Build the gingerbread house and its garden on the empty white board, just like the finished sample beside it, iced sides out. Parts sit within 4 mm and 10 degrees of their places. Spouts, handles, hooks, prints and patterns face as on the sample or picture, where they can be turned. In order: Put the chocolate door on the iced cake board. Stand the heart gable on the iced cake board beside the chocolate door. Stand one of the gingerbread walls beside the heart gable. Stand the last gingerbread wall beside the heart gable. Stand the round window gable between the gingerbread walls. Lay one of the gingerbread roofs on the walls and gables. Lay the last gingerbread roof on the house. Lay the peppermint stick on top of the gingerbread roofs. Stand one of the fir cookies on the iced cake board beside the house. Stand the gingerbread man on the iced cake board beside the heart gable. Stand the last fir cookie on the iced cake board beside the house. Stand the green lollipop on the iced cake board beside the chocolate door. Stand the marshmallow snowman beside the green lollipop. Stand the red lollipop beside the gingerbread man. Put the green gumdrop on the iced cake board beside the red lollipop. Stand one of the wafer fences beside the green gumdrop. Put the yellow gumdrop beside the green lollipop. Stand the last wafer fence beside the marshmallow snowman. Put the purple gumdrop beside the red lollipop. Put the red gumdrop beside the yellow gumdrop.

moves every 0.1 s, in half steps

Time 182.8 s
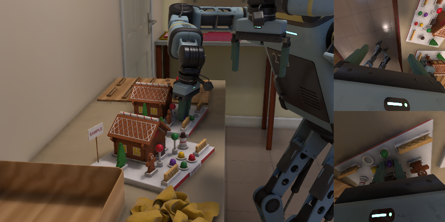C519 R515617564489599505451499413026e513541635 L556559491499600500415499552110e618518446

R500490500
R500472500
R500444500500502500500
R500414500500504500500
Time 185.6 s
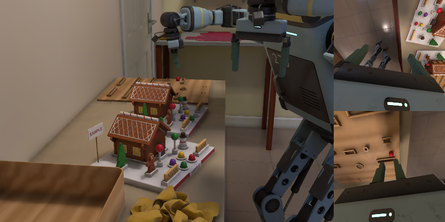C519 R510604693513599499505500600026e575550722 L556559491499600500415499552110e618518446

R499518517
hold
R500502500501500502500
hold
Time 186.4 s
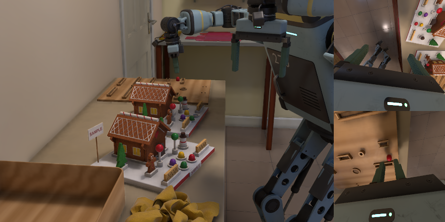C519 R510610694513599499506500600026e575551723 L556559491499600500415499552110e618518446

R502548499
R502540499
R500526500
R498512501
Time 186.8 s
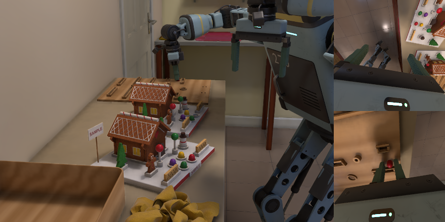C519 R510618694513599499506500600026e574550722 L556559491499600500415499552110e618518446

hold
hold
R500500500500500500489
hold
hold
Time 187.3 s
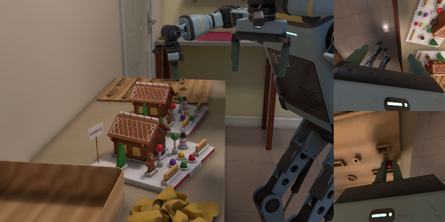C519 R510618694513599499506500600017e574550722 L556559491499600500415499552110e618518446

hold
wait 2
R500482500
R499464498
R502454491500496500500e504506499
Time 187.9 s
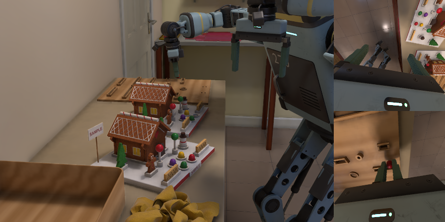C519 R510613694513599499506500600017e575550722 L556559491499600500415499552110e618518446

R504454478500490500500
R507464446500480500500
R511478414500468500500
R512488395499458498500
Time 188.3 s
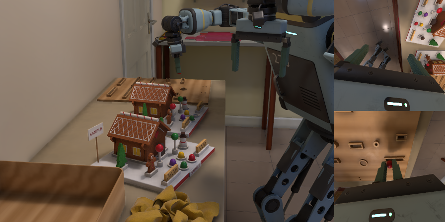C519 R512606680512599502487500599017e572549722 L556559491499600500415499552110e618518446

R513494386499450498500
R514496382500444500500
R514496382500440500500
R513494384500436500500e412468452
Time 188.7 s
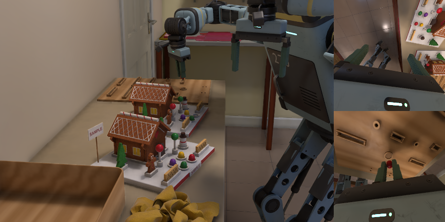C519 R515606655511599507447500585017e557544715 L556559491499600500415499552110e618518446

R513494384498432501500e410462438
R513494384498432501500
R514496382499430498500
R512496382499430498500
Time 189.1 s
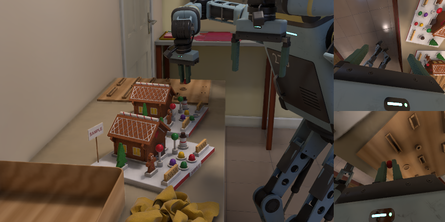C519 R519605630506599512412500547017e537537700 L556559491499600500415499552110e618518446

R512494382500430500500
R512494382498432501500e431476389
R512494380498432499500e440478384
R512494380498436499500e450484383
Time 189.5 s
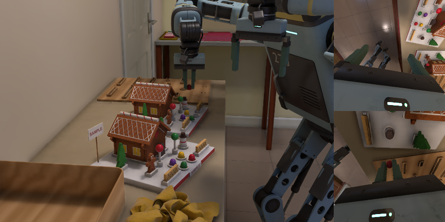C519 R522604605500599513400501498017e521531677 L556559491499600500415499552110e618518446

R514498382500440500500e459490379
R512494382500446500500
R511496385500452500500
R509506402498462501500
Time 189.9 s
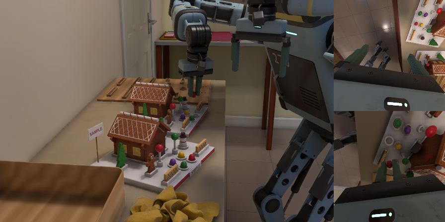C519 R525603580495599513408501460017e514530650 L556559491499600500415499552110e618518446

R507516423498472501500
R504536455498482501500
R501550481498490501500e497522476
R501548498
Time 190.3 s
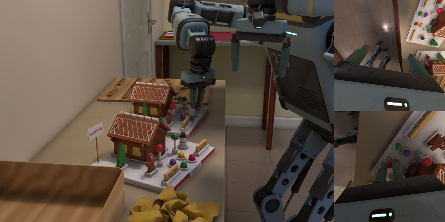C519 R526611571494599511414500450017e513534639 L556559491499600500415499552110e618518446

R500532500
R500518500500500500500
hold
hold
hold
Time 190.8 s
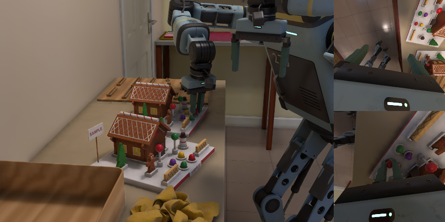C519 R526614571494599511414500449017e513537638 L556559491499600500415499552110e618518446

R501500504
R501504504
R501508504
R501512502
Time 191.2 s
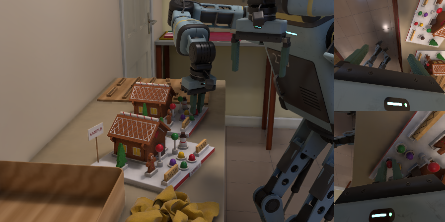C519 R526616572494599511414500450017e513537638 L556559491499600500415499552110e618518446

R500512500
R502510499
hold
R500502500
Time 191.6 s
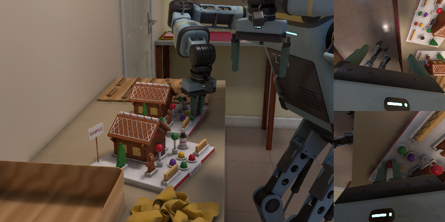C519 R526617572494599511414500449017e513538638 L556559491499600500415499552110e618518446

hold
hold
R500500500500500500509
hold
hold
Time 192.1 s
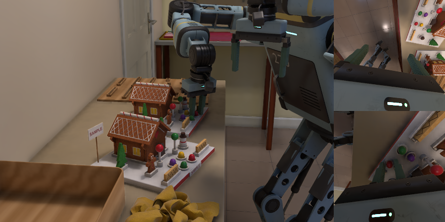C519 R526617572494599511414500449026e513538638 L556559491499600500415499552110e618518446

hold
R500496500
R500482500
R502464499
R515446502
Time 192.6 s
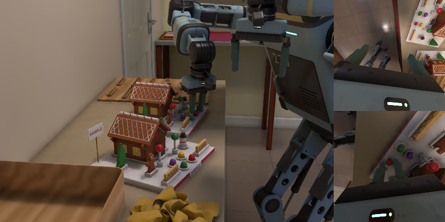C519 R526614572494599511414500450026e513536639 L556559491499600500415499552110e618518446

R528432504
R541418505
R550408507500500500510e511444503
R548416507e513446501
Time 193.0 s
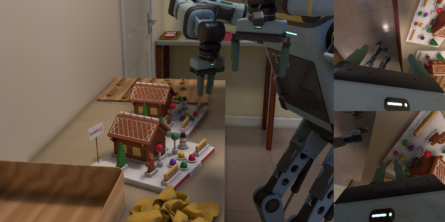C519 R534597573494599511414500449031e514527640 L556559491499600500415499552110e618518446

R540434507e509458502
R526464505e508474500
R515486502e503490497
Re501500496
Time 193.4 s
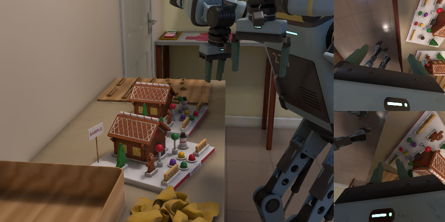C519 R541588575494599511414500449036e516521640 L556559491499600500415499552110e618518446

hold
R500500500
hold
hold
